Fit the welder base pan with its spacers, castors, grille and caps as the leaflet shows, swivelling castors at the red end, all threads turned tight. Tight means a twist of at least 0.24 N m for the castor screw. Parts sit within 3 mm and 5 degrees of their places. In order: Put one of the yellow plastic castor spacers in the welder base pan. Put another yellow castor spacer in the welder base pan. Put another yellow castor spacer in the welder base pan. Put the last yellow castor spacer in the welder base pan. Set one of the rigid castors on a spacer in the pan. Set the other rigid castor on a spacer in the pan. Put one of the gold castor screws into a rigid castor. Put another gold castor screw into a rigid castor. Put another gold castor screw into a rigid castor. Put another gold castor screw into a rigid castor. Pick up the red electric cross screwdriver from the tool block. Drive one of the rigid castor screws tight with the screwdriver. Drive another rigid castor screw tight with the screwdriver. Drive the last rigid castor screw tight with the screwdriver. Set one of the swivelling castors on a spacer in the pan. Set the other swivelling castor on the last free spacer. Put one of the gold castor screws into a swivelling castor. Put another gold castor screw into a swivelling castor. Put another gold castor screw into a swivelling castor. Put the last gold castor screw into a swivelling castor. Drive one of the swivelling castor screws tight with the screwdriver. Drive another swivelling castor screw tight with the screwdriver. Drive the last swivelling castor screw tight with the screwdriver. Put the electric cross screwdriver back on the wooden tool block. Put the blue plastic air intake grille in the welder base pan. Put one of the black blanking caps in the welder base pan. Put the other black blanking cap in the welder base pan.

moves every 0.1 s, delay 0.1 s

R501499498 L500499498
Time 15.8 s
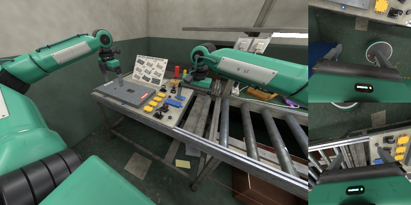C537 R544580352500600500413500550110e607537283 L442572385500600499586500449110e374542326

R510501496500503500500 L507507502500506500500
R525504492500509500500 L517520508500516500500e511501513
R539508489500514500500 L527531514500525500500e516504519
R546509487500516500500 L532538516501530500460
R548510485500517500500 L533540517501532500500e523499522
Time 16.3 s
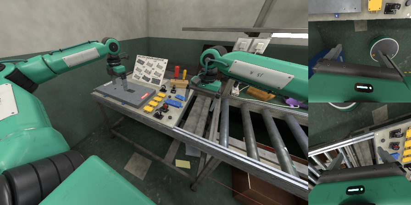C537 R555582349500600500421500562110e613537279 L450581389500600499571499429110e378542330

R549508484500518500500 L533540517501532499500e526500524
R548509485500518500500 L533540518501531499500e527502524
R548509485500518500500 L533540518501532499500e530501524
R548510485500517500500 L533540518501532500500e533501524
R549509485500517500500 L533539518501532500500e535503524
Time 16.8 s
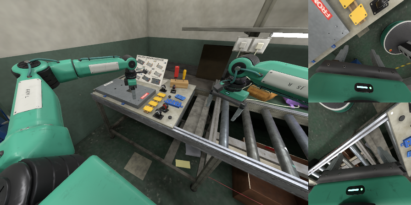C537 R580587342500600500445499583110e630541265 L466603399500600499521499402070e391542342

R549509486500517499500 L534540518501532499500e537506524
R548509486500517499500 L533539518501532499500e537508522
R547510485500518500500 L531538517501531499500e538511521
R546512485500518500500 L529535515501528500500e536513518
R536516488500516500500 L521523510501519500500e527511513
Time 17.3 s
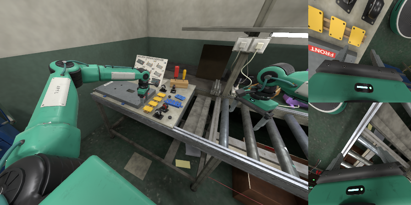C537 R605593335500600500474499596110e641544250 L483624408500600499465499406070e408546353

R522521493500514500500 L509510505501509499500e513505506
R510518496500510500500 L501500501e504501502
R503509497
R501501499500501499500
R500499499
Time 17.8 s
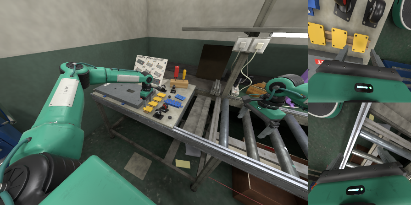C537 R613601333500600500491500600110e645548245 L486629410501600500454500411070e414548356

hold
hold
L500498499
R500498498 L500497498
hold
hold
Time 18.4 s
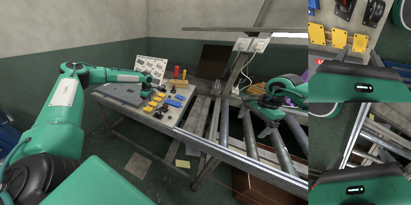C537 R613601333500600500491500600110e645548245 L486629410501600500454500411070e414548356

L500498499
hold
L500500499
L501511498501501501500
L501523498
L501529498
L500528499
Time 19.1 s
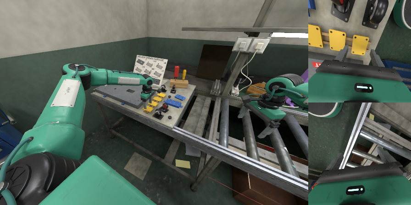C537 R613600333500600500491500600110e645548245 L487635410500600500453500412070e415550357

L500517498500500500500
hold
hold
L500498499500500500472
hold
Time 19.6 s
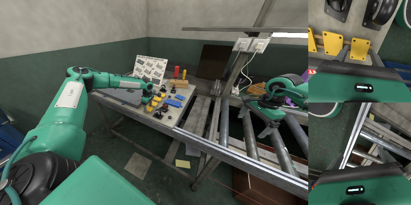C537 R613600333500600500491500600110e645548245 L487641410500600500453500412070e416554358

R500499499
hold
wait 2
L500488499e503493500
L498477500
L487469507
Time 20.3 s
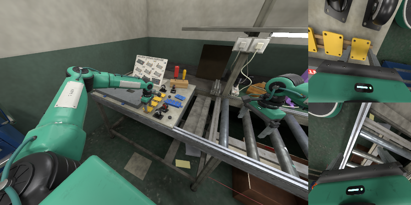C537 R613600333500600500491500600110e645548245 L487641410500600500453500412053e416552358

L473469514500501500500
L461474522
L454482526500501500500e486498494
L452486527500501501500
L454488526501501501500
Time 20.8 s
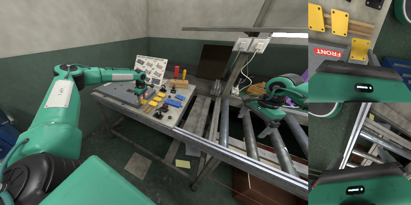C537 R613600333500600500491500600110e645548245 L472627419500600500452500412053e408549354

L464501520501501501500
L476513513
L489513505
L497505501
hold
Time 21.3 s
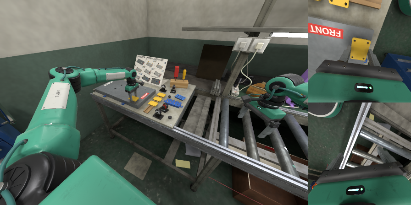C537 R613600333500600500491500600110e645548245 L456628428499600500451500413053e404552353

hold
L500498498
hold
L501500499500501500500
L502503499
L502504499
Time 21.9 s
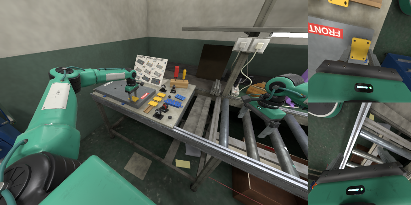C537 R613600333500600500491500600110e645548245 L456629428499600500450500413053e404552353

L501504498
L501504498
L501505498e506500503
L500505499
L500504499
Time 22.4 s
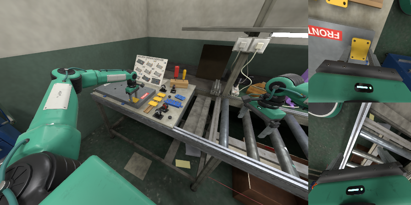C537 R613600333500600500491500600110e645548245 L457632428499600500450500413053e405553353

L500504499
L500504499
L500505499
L500506499
L500499499
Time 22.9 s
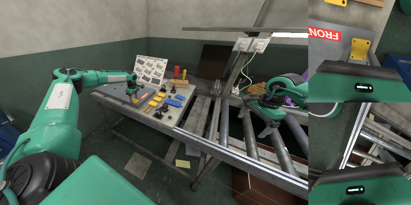C537 R613600333500600500491500600110e645548245 L457634428499600500450500414053e406554354

hold
hold
hold
hold
hold
L500499498500500500513
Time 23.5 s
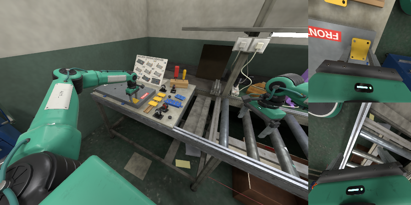C537 R613600333500600500491500600110e645548245 L457634428499600500450500413053e406554354

hold
hold
L501498499
L501496499
L501487499
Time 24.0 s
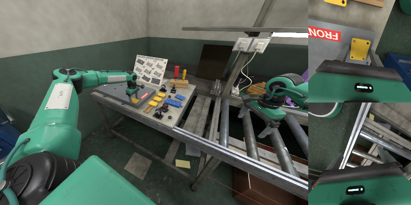C537 R613600333500600500491500600110e645548245 L457634428499600500450500413066e406554354

L500477499501500500504
L500468498
L500467498
L500478498
L501491499
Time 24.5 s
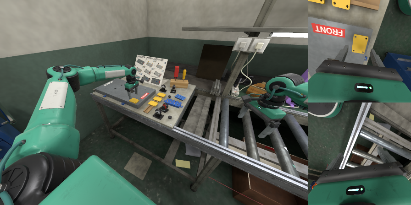C537 R613600333500600500491500600110e645548245 L457623428499600501450501414070e404551352

L501498499
hold
hold
hold
R500497498 L500497498e505494502
R500491499e499493502 L500491499e505489502
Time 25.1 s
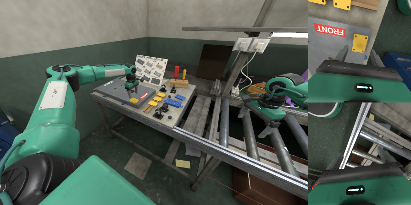C537 R613600333500600500491500600110e645548245 L457621428499600501450500413070e404550352

R500482499e499485502 L500481499e504484502
R500475498e499480502 L500474498e503480502
R500473498e499478502 L500472498e503478502
R501474498e499477502 L500473499e504478502
R501478499e499479502 L500477499e504479502
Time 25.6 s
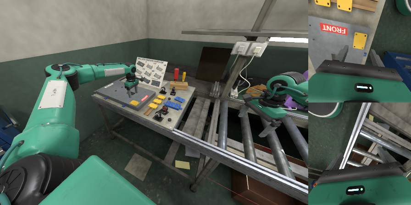C537 R613598333500600500491500600110e645547245 L457619428500600501450500414070e404549352

R501480499e499481502 L500479499e504480502
R500482499e499482503 L500481498e504481502
R500486498e500484502 L500486498e505483503
hold
hold
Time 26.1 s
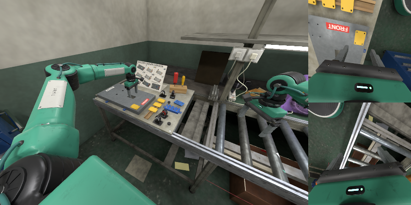C537 R613599333500600500491500600110e645547245 L457620428499600501450500413070e404549352

L501499499
hold
hold
B501501500
B504506497
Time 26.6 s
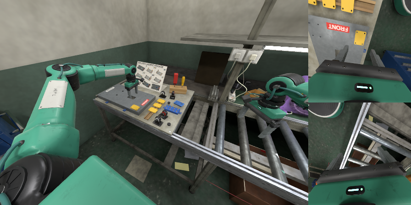C537 R613600333500600500491500600110e645547244 L457621428499600501450500413070e404549352

B508514494
B514522490
B519530486
B524538482
B528544480
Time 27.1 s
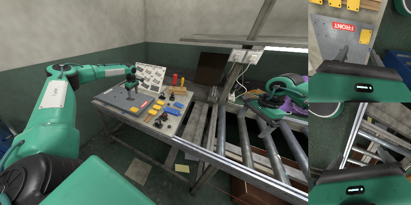C537 R613600333500600500491500600110e645548246 L457620428499600501450500413070e404549353

B532549477
B535554475
B537557473
B539560473
B539560472
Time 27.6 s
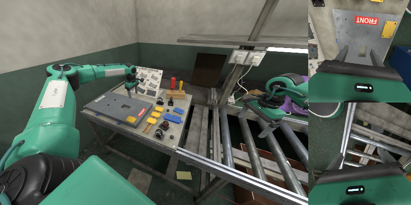C537 R613600333500600500491500600110e645547245 L457620428499600501450500413070e404549352

B539561472
B538559472
B537558474
L500498498 B535554475
B535549474
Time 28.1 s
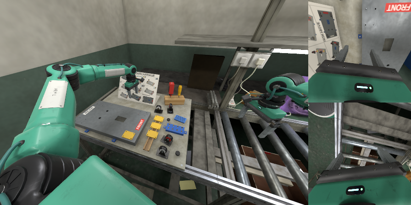C537 R613600333500600500491500600110e644548246 L456620428499600501450500413070e403549353

B531544478
B524537485
B518529488
B511520491
B505511494
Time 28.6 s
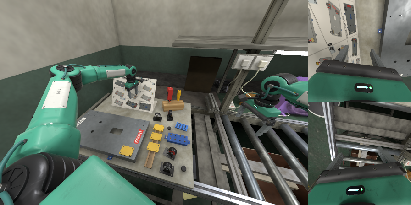C536 R612600336501600499491501600110e643548249 L456622430499600500450500413070e405550355

hold
hold
hold
hold
hold
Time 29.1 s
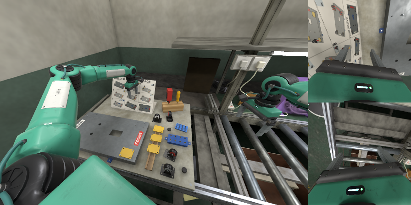C536 R612600337500600500491500600110e642548252 L456620432499600501450501413070e404551358

hold
hold
L507506485500499500500
L515511468500497500500
L520513457500496500500
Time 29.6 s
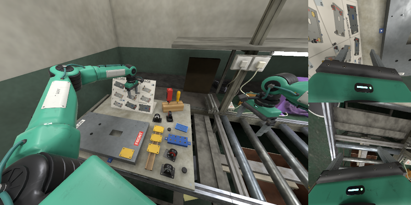C536 R612600337500600500491500600110e642548252 L456621429499600501450501413070e403551357

L522513454499496499500e483496490
L522514453499496499500e486495491
L522515452499496500500
L522515453499496500500
L523514452499497499500
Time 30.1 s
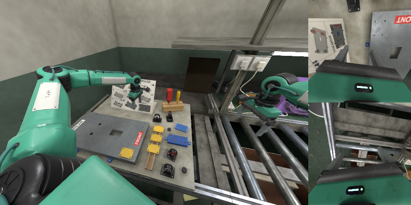C536 R612600337500600500491500600110e642548252 L468627405499600501457501410070e396551353

L523514452499496499500e497506499
L522514452499496500500e500505501
L522515452499496500500
L523514453499496499500
L523514452499496499500
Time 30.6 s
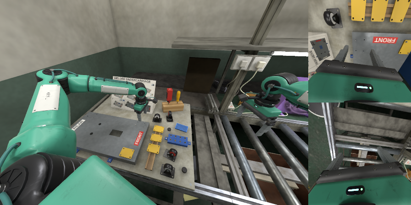C536 R612600337500600500491500600110e642548253 L480633380499600501463501407070e395553353

L522514452499497500500
L522514452499497500500e526496513
L522515452499496499500e530496514
L523515452499496499500e534498515
L521517455499496500500e538503516
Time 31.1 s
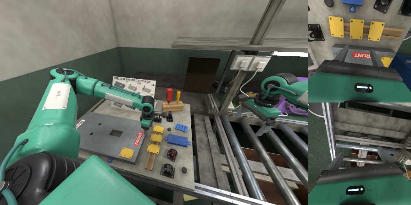C536 R612600337500600500491500600110e642548253 L492640354500600501470501405070e404554358

L515523467499496500500e536507514
L509526481499497499500e527508511
L503520492
hold
hold
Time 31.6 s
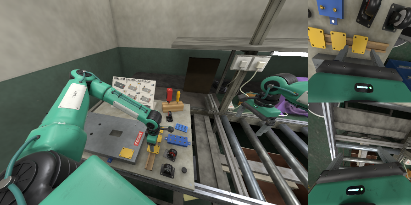C536 R612600337500600500491500600110e642548253 L498649339500600500475500403070e416558364

hold
hold
hold
L500503503
L500504504
L500504504
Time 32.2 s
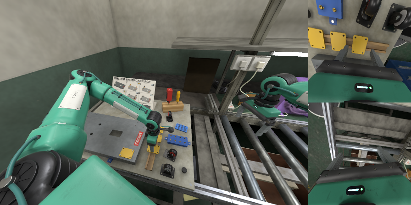C536 R612600337500600500491500600110e642549253 L499650339500600500475500403070e416558364

L499503503
hold
hold
L500503501
L499511501
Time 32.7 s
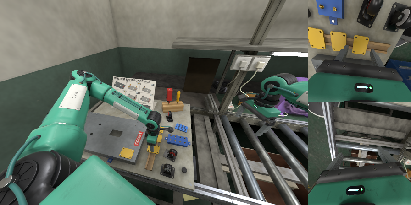C536 R612600337500600500491500600110e642549253 L498651340500600500475500403070e416559364

L499520500500499500500
L499525500
L499525501
L499517501
hold
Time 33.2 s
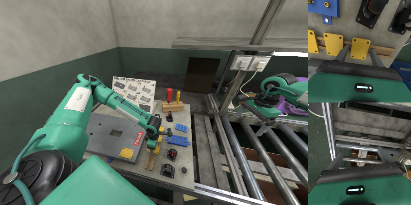C536 R612600337500600500491500600110e642549253 L498661339500600500476500403070e418563364

hold
L500501501499500500472
hold
hold
hold
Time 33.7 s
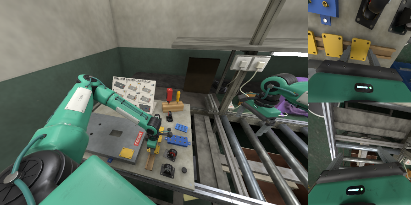C536 R612600337500600500491500600110e642549253 L498661339500600500476500403053e418564365

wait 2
L499491502
L497480502
L484472503e482480493
L468471504
L454477506e448495475
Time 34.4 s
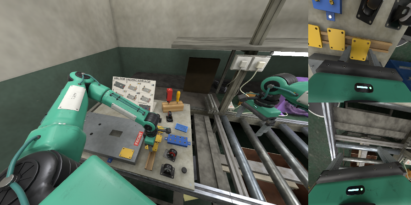C536 R612600337500600500491500600110e642548253 L494652340501600500476500403053e413560363

L446485507500500501500e438508467
L443489508
L444489508
L444489507500499501500
L443489507
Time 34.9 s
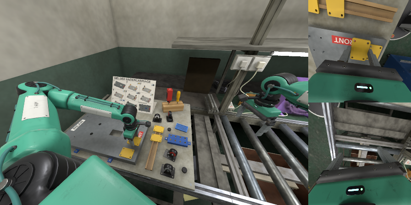C536 R612600337500600500491500600110e642548253 L467643342501600500476500403053e380562342

L442490507
L442491507
L442493508e467525432
L442495508
L443497508
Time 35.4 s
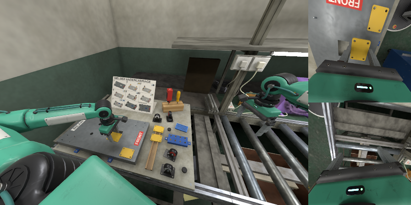C536 R612600337500600500491500600110e642549253 L437637345501600500476500403053e356573308

L441499508e486516440
L441501508500499501500e490515443
L441503508e494511449
L442505508e497508455
L441507508e499506460
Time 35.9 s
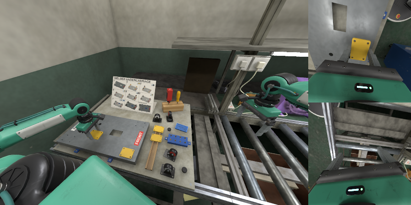C536 R613600337500600500491500600110e642549253 L407636347501600500477500403053e350581280

L442508508e500506464
L442508508e500503468
L442508508e501502474
L441509508e501501477
L442509508e501500481
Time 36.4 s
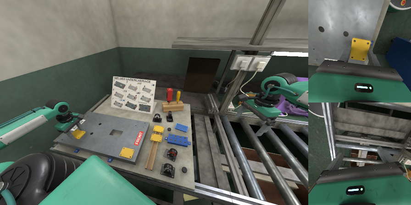C536 R613600337500600500491500600110e642549253 L378639350501600499477500403053e349583266

L445511507500499501500e501500485
L458519506e501501489
L473526505e501503491
L488520504
L496509503
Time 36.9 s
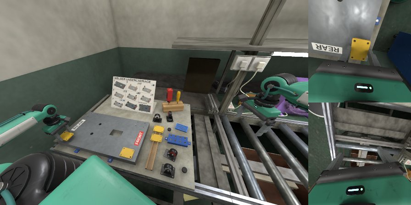C536 R613600337500600500491500600110e643549253 L356648352500600499478499402053e350584264

hold
hold
hold
L500503502500500500500
hold
L500503501
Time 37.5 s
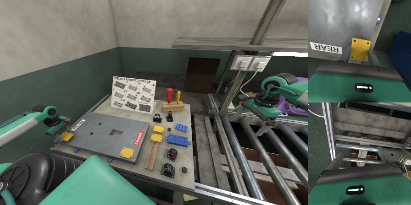C536 R613600337500600500491500600110e643549253 L356648352500600500478500402053e350584264

hold
L499502501
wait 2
L501504502
L502506503
L502508504500501500500
